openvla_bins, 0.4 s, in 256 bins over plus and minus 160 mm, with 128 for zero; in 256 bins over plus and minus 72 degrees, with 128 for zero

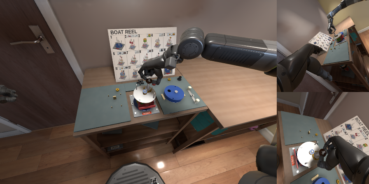R 49 -49 467, -6 68 73, -84 -43 33, 16, tips 17 25 107, 17 67 108, 6 45 62, -10 43 56, -22 42 51. L -416 59 292, 36 34 87, -70 71 1, 96, tips 15 12 123, 21 -106 124, 4 -106 125, -13 -107 122, -28 -104 102. Base. Head -13 40. Camera 461, 4 -65 -76

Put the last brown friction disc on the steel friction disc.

128 132 132 128 128 128 1 128 128 128 128 128 128 128 128 128 128 128 128 128 128 128 128 128 128 128 128 128 255 128 128 128 128 128 128 128 128 128 128 128 128 128 128 128 128 128 128 128 128
